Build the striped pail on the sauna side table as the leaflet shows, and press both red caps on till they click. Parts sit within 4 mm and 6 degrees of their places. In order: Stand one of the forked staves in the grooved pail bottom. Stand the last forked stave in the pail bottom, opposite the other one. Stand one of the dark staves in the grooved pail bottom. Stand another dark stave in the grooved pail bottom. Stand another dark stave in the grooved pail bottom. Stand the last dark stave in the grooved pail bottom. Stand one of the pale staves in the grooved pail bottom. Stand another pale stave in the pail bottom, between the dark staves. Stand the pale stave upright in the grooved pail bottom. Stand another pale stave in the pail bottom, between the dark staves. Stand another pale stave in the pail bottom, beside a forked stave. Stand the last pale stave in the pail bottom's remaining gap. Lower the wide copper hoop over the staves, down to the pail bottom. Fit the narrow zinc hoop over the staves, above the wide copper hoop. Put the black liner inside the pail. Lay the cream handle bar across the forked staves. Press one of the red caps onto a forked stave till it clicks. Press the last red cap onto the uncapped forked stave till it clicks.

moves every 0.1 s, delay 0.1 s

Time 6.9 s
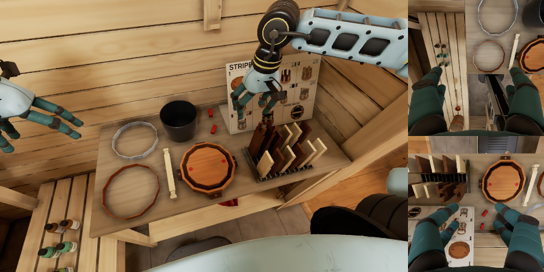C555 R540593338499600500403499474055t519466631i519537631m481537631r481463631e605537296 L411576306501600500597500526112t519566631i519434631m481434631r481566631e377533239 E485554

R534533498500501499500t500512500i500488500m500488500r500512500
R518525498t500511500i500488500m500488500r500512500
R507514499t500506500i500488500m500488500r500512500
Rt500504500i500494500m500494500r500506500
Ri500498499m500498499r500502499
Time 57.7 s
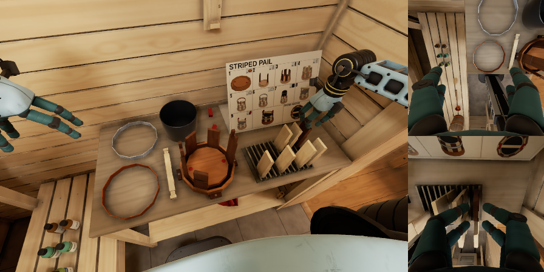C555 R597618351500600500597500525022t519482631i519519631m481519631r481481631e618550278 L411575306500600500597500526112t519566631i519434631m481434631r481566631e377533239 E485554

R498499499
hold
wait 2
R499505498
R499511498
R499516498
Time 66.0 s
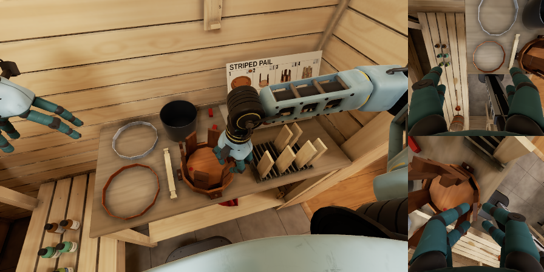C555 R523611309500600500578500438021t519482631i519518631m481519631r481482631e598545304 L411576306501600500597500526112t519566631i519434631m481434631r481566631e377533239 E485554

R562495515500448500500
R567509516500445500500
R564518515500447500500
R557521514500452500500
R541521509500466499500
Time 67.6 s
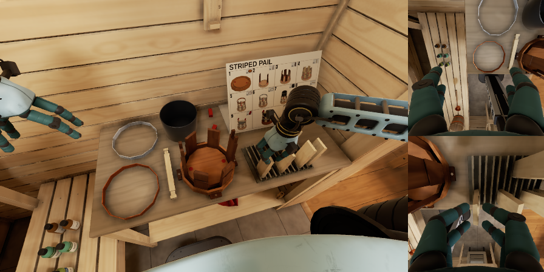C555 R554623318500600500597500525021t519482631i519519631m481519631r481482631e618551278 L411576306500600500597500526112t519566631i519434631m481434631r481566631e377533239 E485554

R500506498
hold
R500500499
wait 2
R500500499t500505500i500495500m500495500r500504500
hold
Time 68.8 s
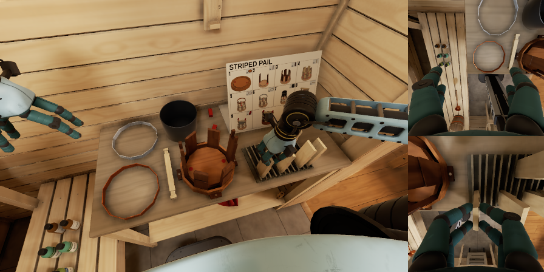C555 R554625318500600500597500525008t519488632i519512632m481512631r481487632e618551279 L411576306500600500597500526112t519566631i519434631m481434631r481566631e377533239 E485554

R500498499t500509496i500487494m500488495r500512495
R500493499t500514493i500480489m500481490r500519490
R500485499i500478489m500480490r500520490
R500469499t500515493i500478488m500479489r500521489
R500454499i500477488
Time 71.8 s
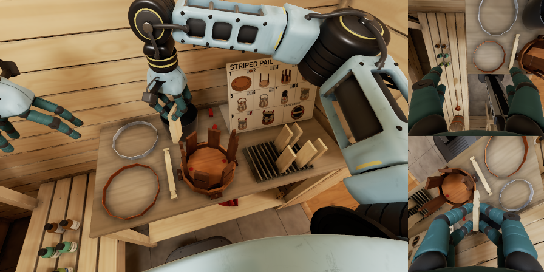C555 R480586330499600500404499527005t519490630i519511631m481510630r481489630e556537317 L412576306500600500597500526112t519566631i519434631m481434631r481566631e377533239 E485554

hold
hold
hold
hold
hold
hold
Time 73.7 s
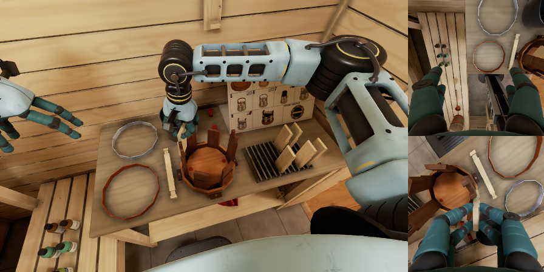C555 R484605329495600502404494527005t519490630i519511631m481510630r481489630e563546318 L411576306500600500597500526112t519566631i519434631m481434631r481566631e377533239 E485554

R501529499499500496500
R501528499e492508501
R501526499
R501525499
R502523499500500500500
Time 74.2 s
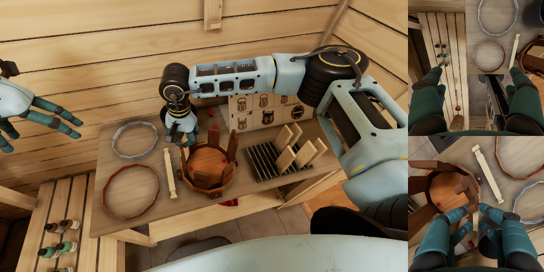C555 R484617329498600501404498527005t519490630i519511631m481510630r481489630e560550319 L411575306500600500597500526112t519566631i519434631m481434631r481566631e377533239 E485554

R502520499
R501515499i500477487m500479488r500520490
R501509499
R501504499
hold
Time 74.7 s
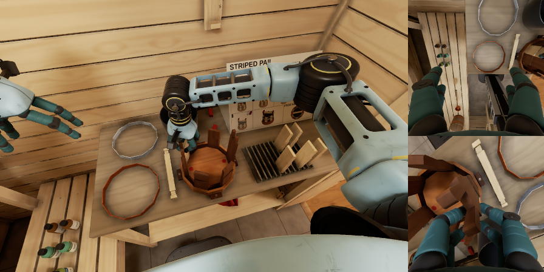C555 R484623329499600500404499526005t519490630i519511630m481510630r481489630e559553318 L411575306500600500597500526112t519566631i519434631m481434631r481566631e377533239 E485554

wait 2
R501500499t500507497i500488495m500489495r500510496
Rt500501500i500501500m500499500r500499500
Rt500498500i500502500m500502500r500498500
R501498499t500496500i500504500m500504500r500496500
R501492499t500493500i500506500m500506500r500494500
R501483499t500493500i500506500m500506500r500494500
R503466499500501500500t500496500i500504500r500496500
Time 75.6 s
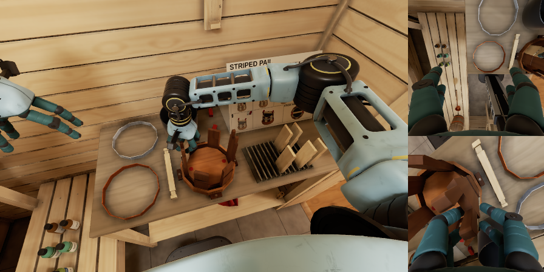C555 R484621329498600500404498527018t519483631i519517631m481516631r481483631e559552318 L411575306500600500597500526112t519566631i519434631m481434631r481566631e377533239 E485554

R506450499500504500500
R515437499500512500500
R526432498500521500500
R544442496500535499500
R559458495499547499500
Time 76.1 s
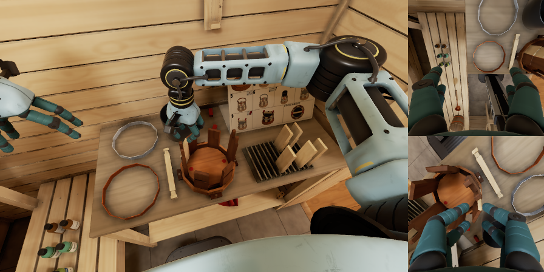C555 R489600329498600501409498541021t519481631i519519631m481519631r481481631e568542317 L412576306501600500597499526112t519566631i519434631m481434631r481566631e378533239 E485554

R570481495499556499500
R574499495499560499500e564500475
R574512495498561499500e564504469
R574520494498561499500
R573523494498561499500
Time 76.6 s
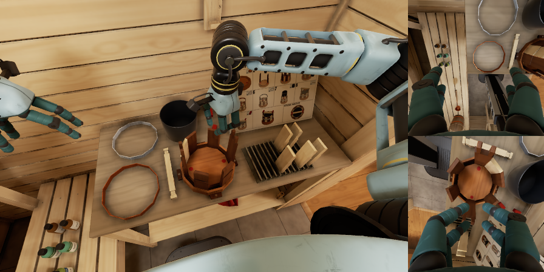C555 R517595327499600501467498594021t519481631i519519631m481519631r481481631e595541306 L411575306501600500597500526112t519566631i519434631m481434631r481566631e377533239 E485554

R573525494499561499500
R573525494499562499500
R574526494499562499500
R574526493499561499500
R573527493499560499500
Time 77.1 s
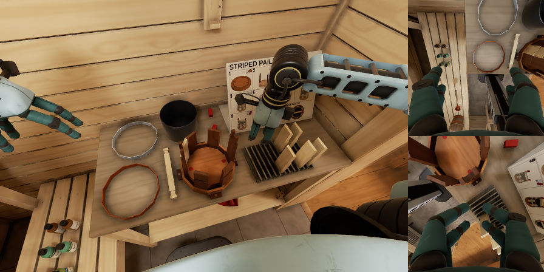C555 R551606325499600500560500580021t519481631i519519631m481519631r481481631e616548283 L411575306501600500597500526112t519566631i519434631m481434631r481566631e377533239 E485554

R568526494500556499500
R560525494500550499500
R543522496500536499500
R525519497500521499500
R511512498500509499500
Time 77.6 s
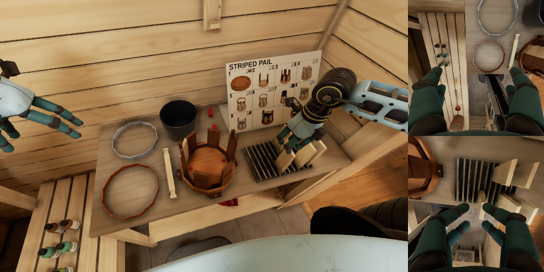C555 R572616323499600500595501530021t519481631i519519631m481519631r481481631e622550265 L411575306500600500597500526112t519566631i519434631m481434631r481566631e377533239 E485554

R504506499
hold
hold
hold
hold
hold
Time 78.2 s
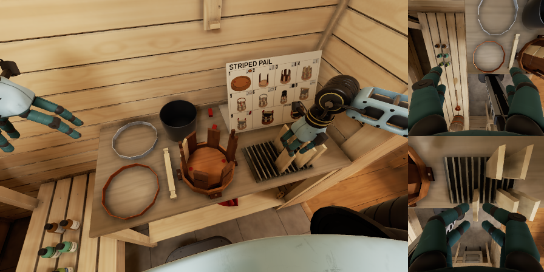C555 R574618323500600500597500525021t519481631i519519631m481519631r481481631e622550265 L411575306500600500597500526112t519566631i519434631m481434631r481566631e377533239 E485554

R498500499
hold
hold
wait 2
R500505498
R499511498
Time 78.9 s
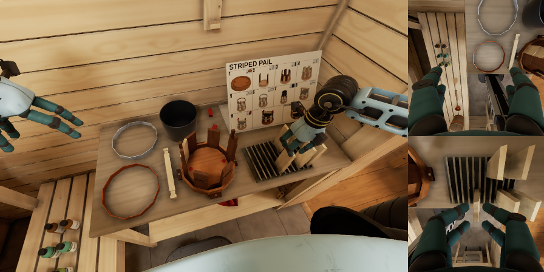C555 R573619323500600500597500525021t519481631i519519631m481519631r481481631e622550265 L411575306500600500597500526112t519566631i519434631m481434631r481566631e377533239 E485554

R499516498
R499516498
R500511499
hold
hold
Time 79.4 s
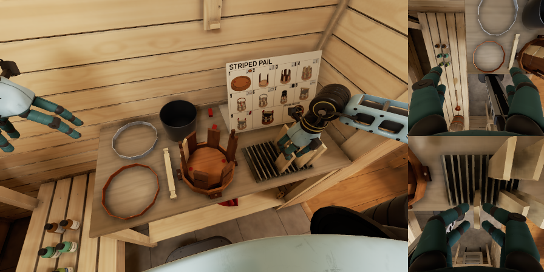C555 R573624323500600500597500525021t519481631i519519631m481519631r481481631e622551266 L411575306500600500597500526112t519566631i519434631m481434631r481566631e377533239 E485554

R500500498
hold
hold
R500500499t500504500i500496500m500496500r500504500
R500501499500501500500
Rt500504500i500496500
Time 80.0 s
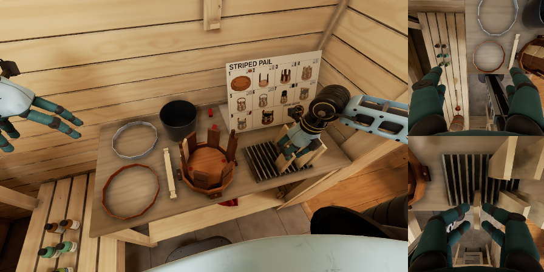C555 R573624322500600500597500525016t519484631i519516631m481516631r481483631e622551266 L411575306500600500597500526112t519566631i519434631m481434631r481566631e377533239 E485554

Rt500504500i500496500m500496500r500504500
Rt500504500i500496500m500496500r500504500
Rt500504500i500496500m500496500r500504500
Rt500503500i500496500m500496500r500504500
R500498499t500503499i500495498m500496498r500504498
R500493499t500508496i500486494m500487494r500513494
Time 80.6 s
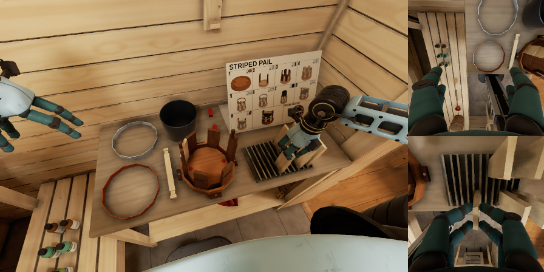C555 R573625322500600500597500524008t519488631i519512631m481512631r481488631e622551266 L411575306500600500597500526112t519566631i519434631m481434631r481566631e377533239 E485554

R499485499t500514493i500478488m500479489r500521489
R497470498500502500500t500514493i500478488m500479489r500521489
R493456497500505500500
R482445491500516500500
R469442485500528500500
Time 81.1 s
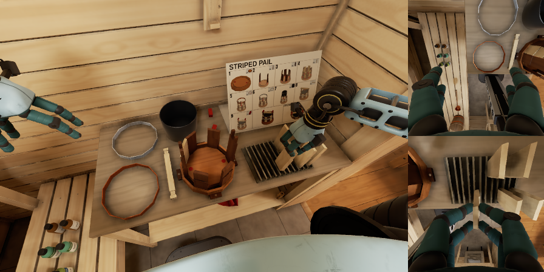C555 R572614322500600500598500521005t519490630i519511630m481510630r481490630e622550265 L411575306500600500597500526112t519566631i519434631m481434631r481566631e377533239 E485554

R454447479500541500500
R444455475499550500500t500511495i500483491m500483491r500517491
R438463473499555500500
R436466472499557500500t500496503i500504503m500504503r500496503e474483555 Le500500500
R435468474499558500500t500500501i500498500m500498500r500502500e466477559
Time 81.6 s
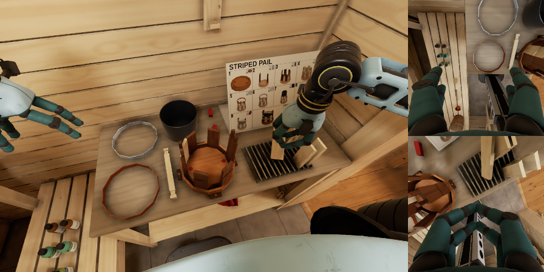C555 R549593312500600501588500452000t519494629i519506629m481506629r481494629e617547280 L411575306500600500597500526112t519566631i519434631m481434631r481566631e377533239 E485554

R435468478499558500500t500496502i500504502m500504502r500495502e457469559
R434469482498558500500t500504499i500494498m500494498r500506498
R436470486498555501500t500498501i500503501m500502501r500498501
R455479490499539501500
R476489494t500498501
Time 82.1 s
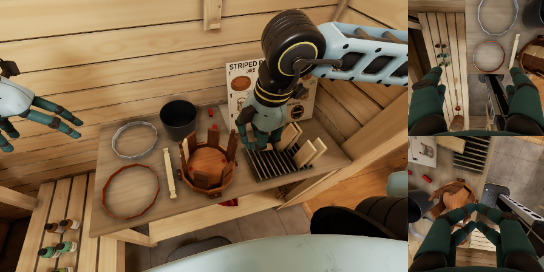C555 R525581306501600500532499405000t519492631i519507630m481507630r481492630e598534302 L411575306500600500597500526112t519566631i519434631m481434631r481566631e377533239 E485554

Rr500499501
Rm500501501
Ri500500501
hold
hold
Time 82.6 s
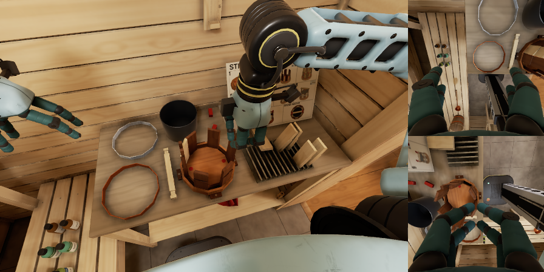C555 R521579305500600499522499402003t519490631i519510631m481509631r481491631e596533303 L411575306500600500597500526112t519566631i519434631m481434631r481566631e377533239 E485554

R503502503500504500500t500491500i500509500m500510500r500490500
R508505509500509499500t500479500i500521500m500521500r500478500
R517510519500517498500t500476500i500528500m500528500r500472500
R524515530501526497500t500479500
R532521541500535497500
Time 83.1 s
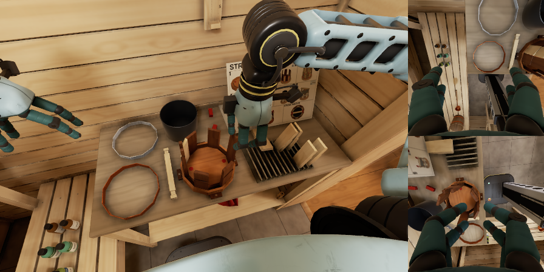C555 R524581309501600499510499400044t519470632i519530632m481530632r481470632e600536301 L411575306500600500597500526112t519566631i519434631m481434631r481566631e377533239 E485554

R537525549500542496500
R542528554500546495500
R543529555499548495500
R544529556499548495500
R543530556499548496500e500507501
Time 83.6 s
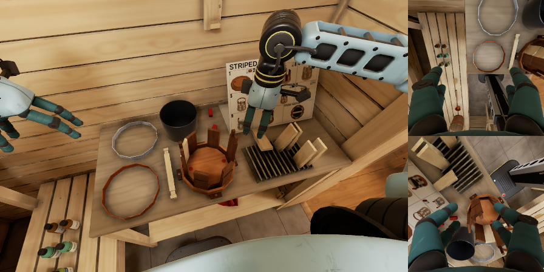C555 R540592330505600494450498414061t519461632i519538631m481538631r481462631e605542297 L411575306500600500597500526112t519566631i519434631m481434631r481566631e377533239 E485554

R543532555498548496500
R542535553498546496500
R538543547498541497500
R532552540499535497500
R522562529500525498500
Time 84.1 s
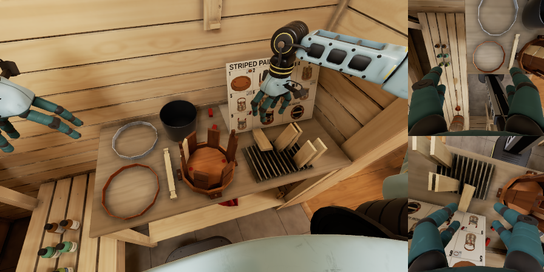C555 R557608353504599486407498462061t519461632i519538631m481539631r481462631e602546301 L411575306500600500597500526112t519566631i519434631m481434631r481566631e377533239 E485554

R514568518501516499500
R507566508501508499500
R503559502
R500544500502501500500
R500529499
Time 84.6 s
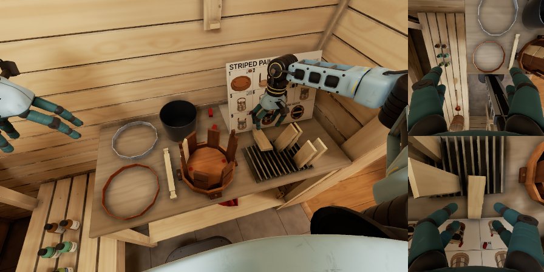C555 R562634359503599483402499481061t519461632i519538631m481539631r481462631e596555305 L411575306500600500597500526112t519566631i519434631m481434631r481566631e377533239 E485554

R499515499
hold
hold
hold
hold
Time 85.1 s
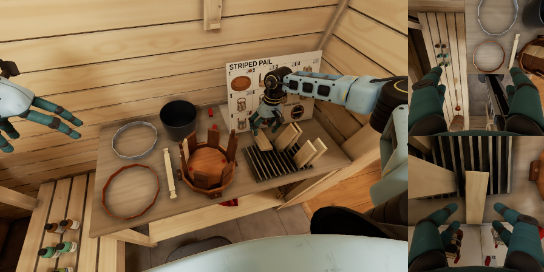C555 R562640359502599485402499481061t519461632i519538631m481539631r481462631e596556305 L411575306500600500597500526112t519566631i519434631m481434631r481566631e377533239 E485554

R500503498497501498500
R501506497495503497500
R500512495491504495500
R500516495490505494500
R500521495491504495500
R500523497e479511509
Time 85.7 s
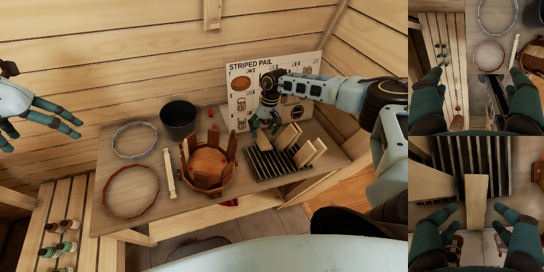C555 R562644358507597475401503486061t519461632i519538631m481539631r481462631e589560309 L411575306500600500597500526112t519566631i519434631m481434631r481566631e377533239 E485554

R500521498
R500517499
hold
hold
hold
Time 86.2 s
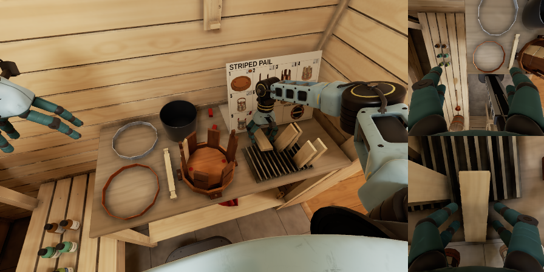C555 R562652357508596472401504487061t519461632i519538631m481539631r481462631e585563310 L411576306500600500597500526112t519566631i519434631m481434631r481566631e377533239 E485554

hold
Rt500505500i500494500m500494500r500506500
Rt500512500i500488500m500488500r500512500
Ri500488500r500512500
Rt500502499i500497499m500497499r500503499
Rt500505498i500491498m500491498r500508498
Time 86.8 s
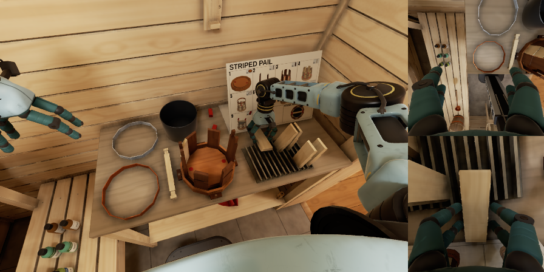C555 R562652357508596472401504487043t519470632i519530632m481530632r481470631e585563310 L411576306500600500597500526112t519566631i519434631m481434631r481566631e377533239 E485554

Rt500509497i500485496m500485496r500515496
Rt500511498i500482496m500482496r500518496
R500493499i500484496
R500486499m500484496
R499473499501499500500
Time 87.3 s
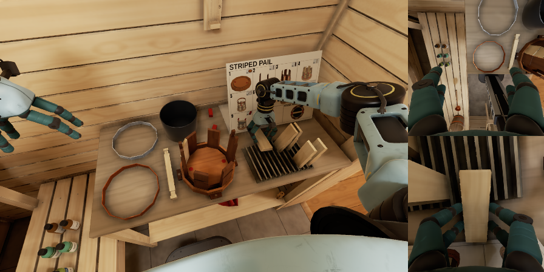C555 R562650357508596472401504487040t519472631i519528631m481528631r481472631e586562310 L411576306500600500597500526112t519566631i519434631m481434631r481566631e377533238 E485554

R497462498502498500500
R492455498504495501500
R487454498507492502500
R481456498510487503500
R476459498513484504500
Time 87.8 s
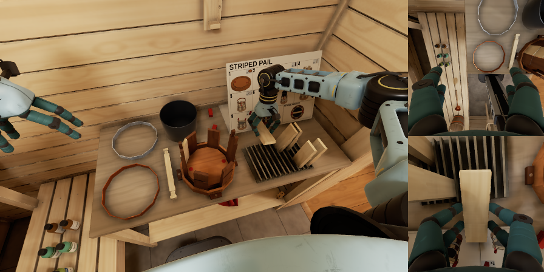C555 R559635357508597479402504481040t519472631i519528631m481528631r481472631e593553307 L411576306500600500597500526112t519566631i519434631m481434631r481566631e377533239 E485554

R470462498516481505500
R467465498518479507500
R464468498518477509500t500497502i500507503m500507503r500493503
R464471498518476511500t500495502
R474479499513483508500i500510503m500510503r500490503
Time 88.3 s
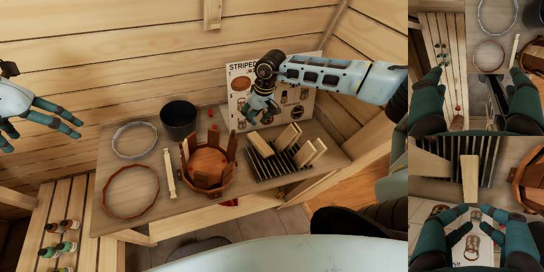C555 R546620358502600505411504454024t519478630i519518629m481518629r481483629e600548303 L411576306500600500597500526112t519566631i519434631m481434631r481566631e377533239 E485554

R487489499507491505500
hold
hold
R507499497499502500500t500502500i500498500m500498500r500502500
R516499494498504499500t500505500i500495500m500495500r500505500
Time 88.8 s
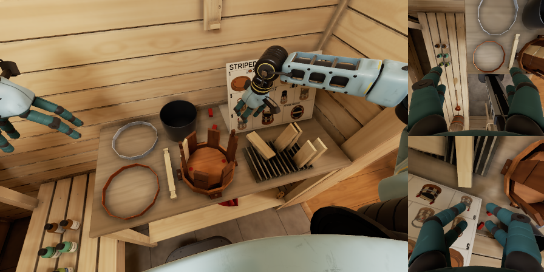C555 R541616358495599514417503444034t519475631i519525631m481525631r481476631e601548301 L411576306500600500597500526112t519566631i519434631m481434631r481566631e377533239 E485554

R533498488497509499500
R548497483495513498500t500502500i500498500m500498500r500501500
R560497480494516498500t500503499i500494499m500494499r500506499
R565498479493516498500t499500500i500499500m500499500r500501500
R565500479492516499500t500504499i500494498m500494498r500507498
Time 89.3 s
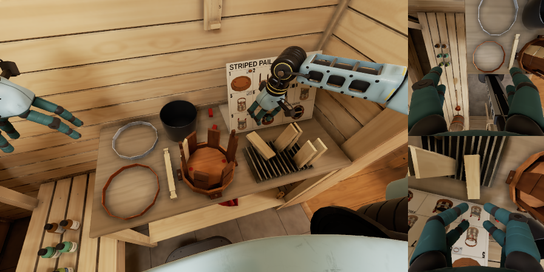C555 R558615352498600509409502458022t519481631i519519631m481519631r481481631e611549290 L411576306500600500597500526112t519566631i519434631m481434631r481566631e377533239 E485554

R560502480492515499500t500499500i500501500m500501500r500499500
R544506485494512499500t500503500i500495499m500495499r500505499
R526510490t500499501i500502501m500502501r500497501
R511509495498503499500r500498501
hold
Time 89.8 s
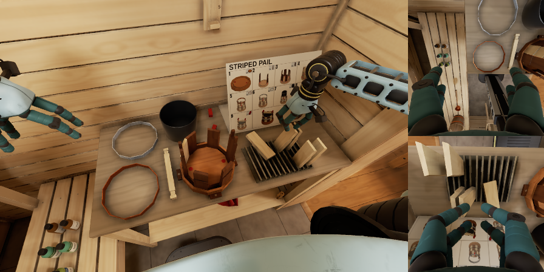C555 R577618346500600501403500474019t518482631i519517630m481517630r481484630e617550281 L411575306500600500597500526112t519566631i519434631m481434631r481566631e377533239 E485554

R501501499
hold
hold
R507501500
R513504502500501500500
R517509503
